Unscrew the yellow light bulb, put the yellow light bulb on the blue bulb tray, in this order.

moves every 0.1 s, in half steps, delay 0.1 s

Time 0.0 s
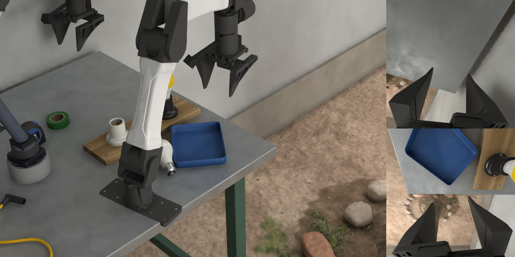C535 R508714597499600499419499558075 L402715670500600499419501558075

hold
R500494500500506500500
R498484501502516499500
R492464503505534497500
R485442507510558494500
R467426516515582493500
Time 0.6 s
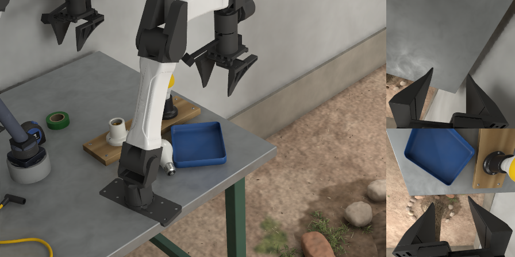C535 R507711597499600500426499568075 L402715670500600499419501558075

R444420524518602495500
R422430531517614501500
R402446536513618506500
R393468533508616512500
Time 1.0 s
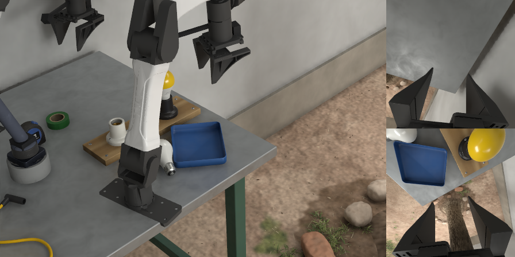C535 R498700602503600509478492597075 L402715670500600499419501558075

R393486530502610515500
R406496524500598514500
R419498521499584513500
R439498515498564508500
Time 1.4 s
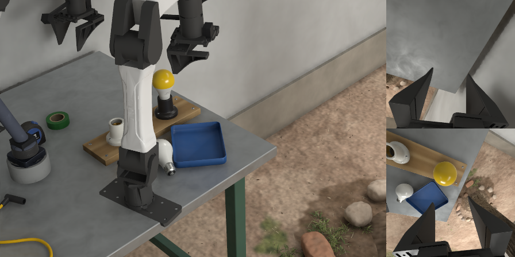C535 R481698608501600509540492591075 L402715670500600499419501558075

R457500511499544506500
R474500504498526504500
R486500500
hold
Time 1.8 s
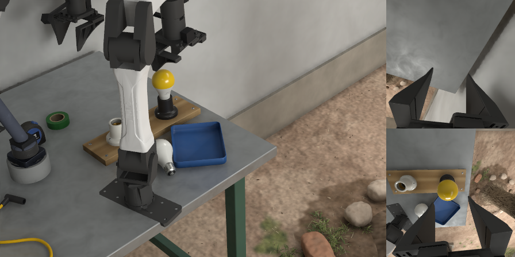C535 R475698610500600508562494578075 L402715670500600499419501558075

hold
R494500494
R492508495
R490518499496502500500
R489536502494502502500
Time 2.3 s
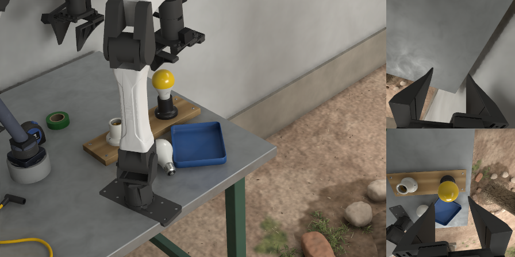C535 R474699610500600507563495578075 L402715670500600499419501558075

R489552505492504503500
R492572505489504505500
R494580506488504503500
R496574505490504504500
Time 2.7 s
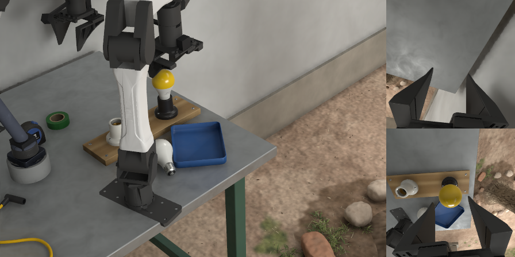C535 R473707611498600503565499576075 L402715670500600499419501558075

R497562502492502503500
R496546500
R496534500
hold
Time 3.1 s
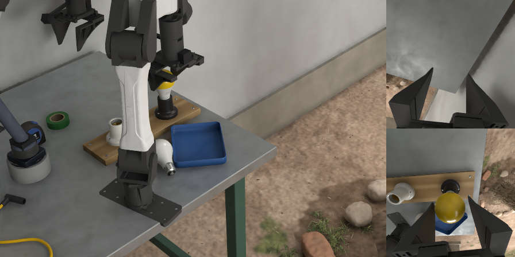C535 R472715611497600500565502576075 L402715670500600499419501558075

hold
hold
R498512501498500501480
hold
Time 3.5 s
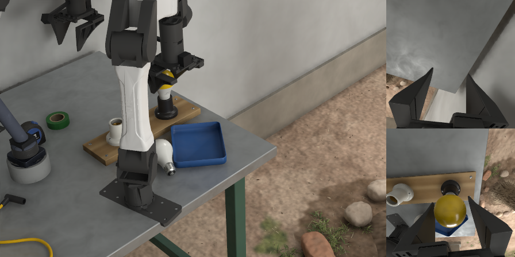C535 R472716611497600500565502576075 L402715670500600499419501558075

hold
R499510503498502501496
R499510503498494501500
R499504503500460500500
R500496500501420502500
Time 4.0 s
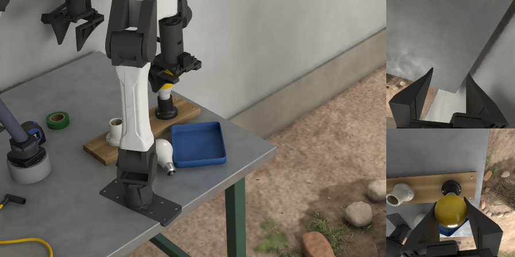C535 R472716611497600499565503576057 L402715670500600499419501558075

R497494499503380501500
R497494499506358501500
R500494500507350503500
R501494502507350503500
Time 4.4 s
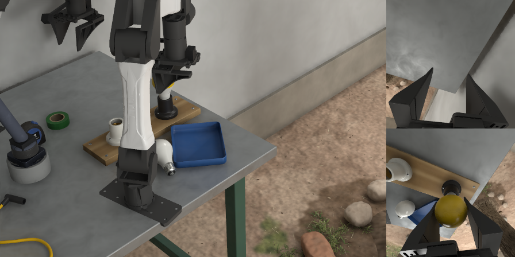C535 R472716610497600498503502600057 L402715670500600499419501558075

R501496502507348503500
R502496503508348502500
R500496504509348504500
R500496504508348505500
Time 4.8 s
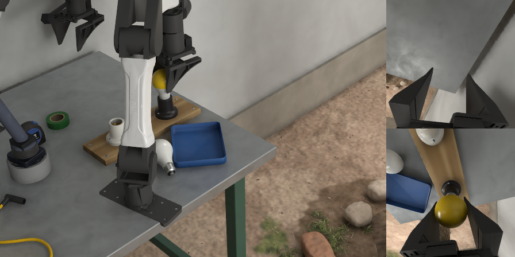C535 R472716609498600497425500566057 L402715670500600499419501558075

R502496506506348506500
R500498507506350506500
R497498507507350507500
R497498507505350508500
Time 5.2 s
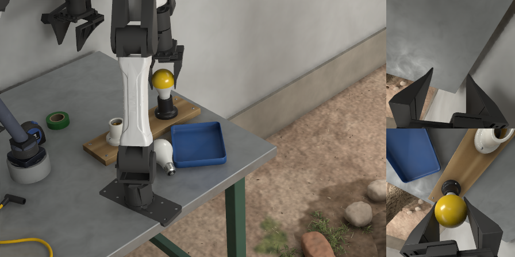C535 R473716609499600497401499483057 L402715670500600499419501558075

R496498505507350507500
R496498505505350508500
R494498506505350508500
R493498504505350508500
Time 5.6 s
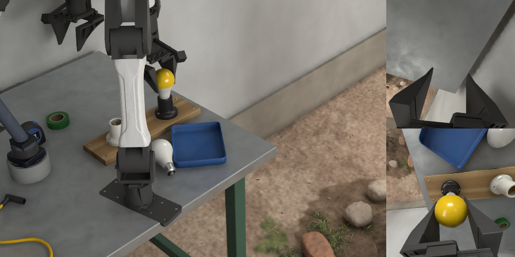C535 R474716609499600498450498413057 L402715670500600499419501558075

R493496504505358508500
R492496503504372507500
R491496501503412505500
hold
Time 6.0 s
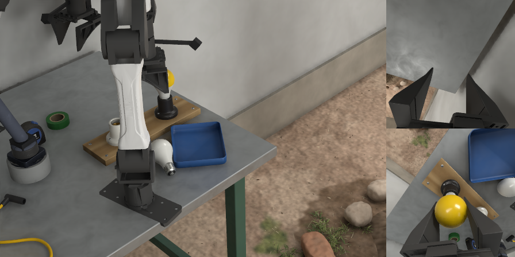C535 R474716610499600498528498404057 L402715670500600499419501558075

hold
hold
R493496497502496503510
hold
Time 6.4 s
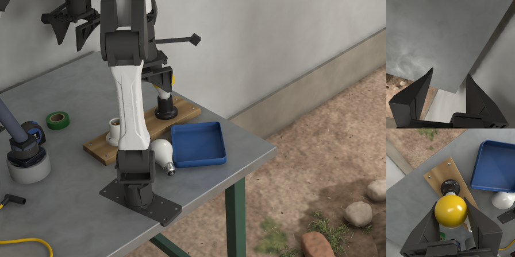C535 R474716610499600498538499407058 L402715670500600499419501558075

hold
R494498499
R496498498502518503508
R496496498501558502500
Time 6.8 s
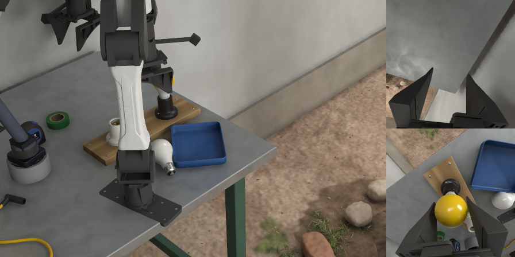C535 R474716610498600498538499408075 L402715670500600499419501558075

R498496497498598501500
R497496502497626499500
R495500503496640500500
R491502501496644500500
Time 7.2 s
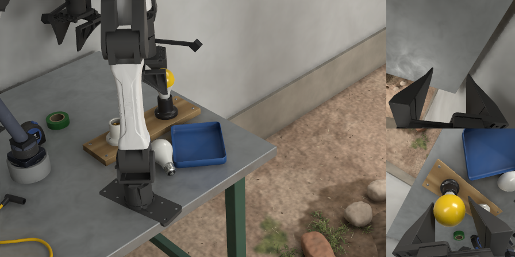C535 R474715609497600499481499402075 L402715670500600499419501558075

R489502502496646500500
R492500503494648499500
R495500503494650499500
R495500503494648499500
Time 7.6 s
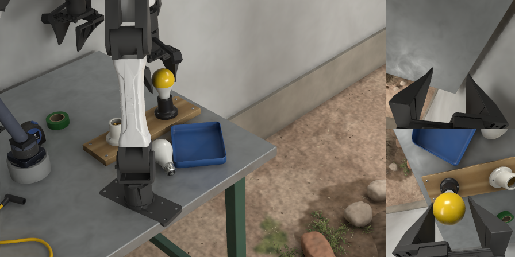C535 R473715609497600499413497451075 L402715670500600499419501558075

R496502505496650500500
R497502507496648500500
R499500506494648499500
R500502507494648499500
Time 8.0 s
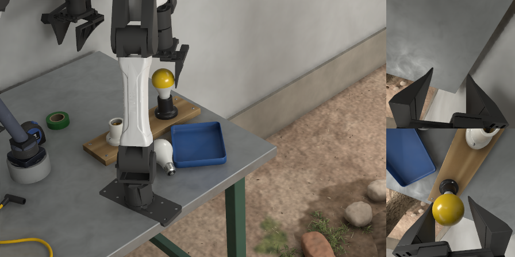C535 R472715610497600500407498537075 L402715670500600499419501558075

R499502506494648499500
R501500502494650499500
R503494501497648499500
R504492502498648497500
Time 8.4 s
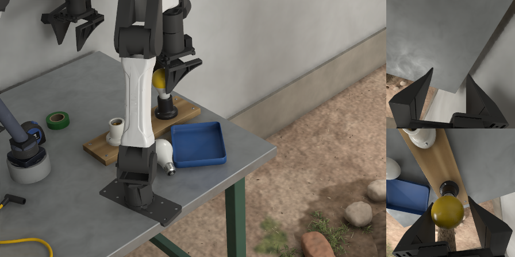C535 R471716611497600497470502595075 L402715670500600499419501558075

R504494502498644497500
R504496502498634497500
R506498498499606498480
R506498498500562500500
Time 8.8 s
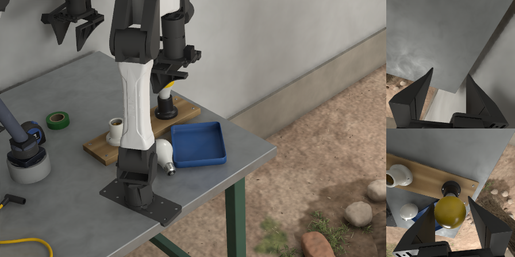C535 R472715611497600498550504586074 L402715670500600499419501558075

R502498499502526499500
hold
R503498501504484500500
R503496501504444500496
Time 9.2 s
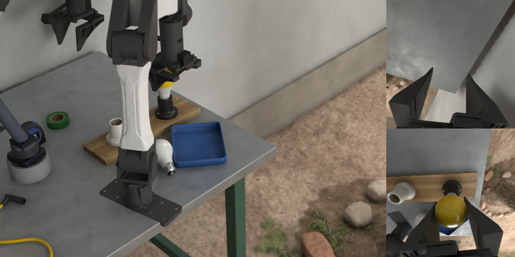C535 R472715611496600498564504576058 L402715670500600499419501558075

R498496501506402501500
R497496499506372501500
R498496501507356500500
R503496501507350500500
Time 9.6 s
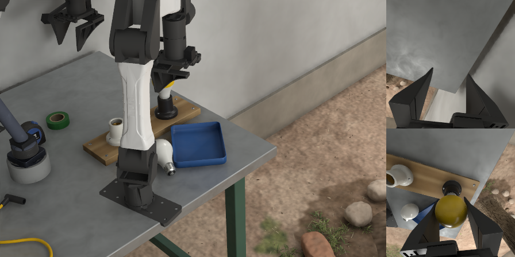C535 R471715610496600498514503599058 L402715670500600499419501558075

R501496502510348501500
R502496503508346502500
R502496503509348504500
R500498504508348505500
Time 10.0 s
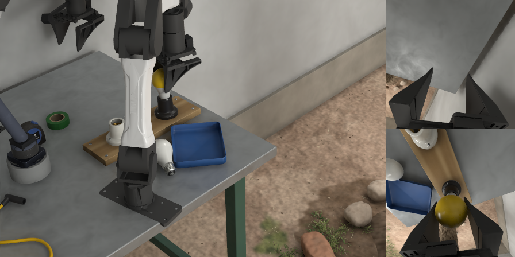C535 R472715609498600497433501574058 L402715670500600499419501558075

R502498506509348506500
R500498507507348507500
R500498507507348507500
R498498508505350508500
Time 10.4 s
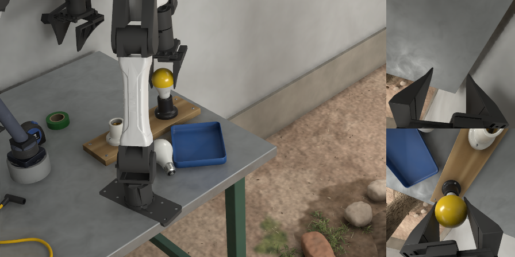C535 R473715608500600497400499494058 L402715670500600499419501558075

R496498509506350510500
R494498509506350510500
R494498509508350512500
R493498507506348510500
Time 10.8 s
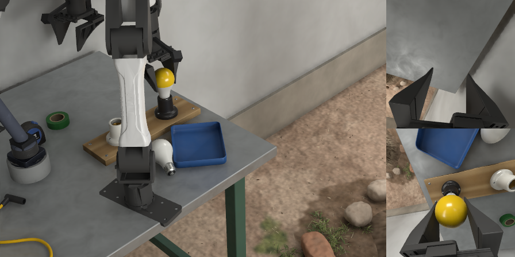C535 R474715609500600497441498419058 L402715670500600499419501558075

R493498507505352511500
R494498506505360508500
R492498505504390507500
R491498501503434505500
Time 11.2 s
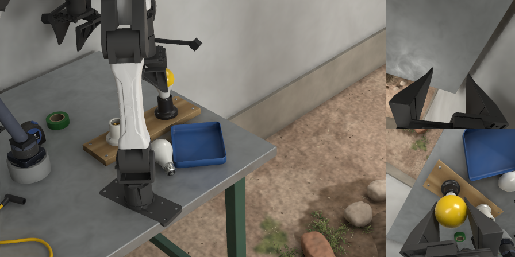C535 R475715610499600498521499402057 L402715670500600499419501558075

hold
hold
R494498499502496503510
R494498499502496503509
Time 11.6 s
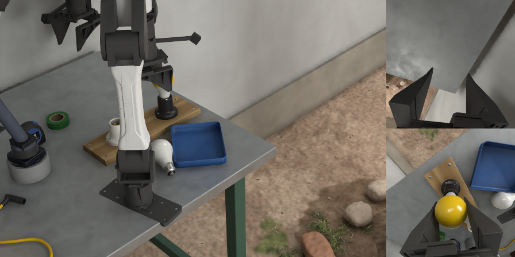C535 R475715610498600498538499408060 L402715670500600499419501558075

hold
hold
R494496499502506503508
R496496498501538502500
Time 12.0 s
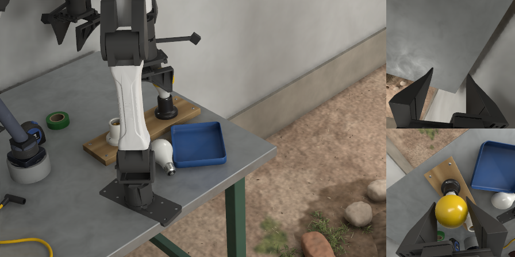C535 R474715610498600498539499408066 L402715670500600499419501558075

R500496496500580500500
R497494499497614499500
R493498504497634499500
R492500503496642500500
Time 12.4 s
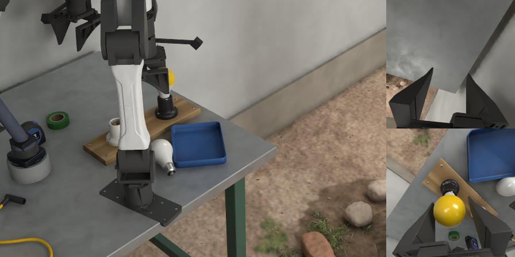C535 R474715609497600499502499400074 L402715670500600499419501558075

R490502499496646500500
R491500501496648500500
R494500502494650499500
R495500503494650499500
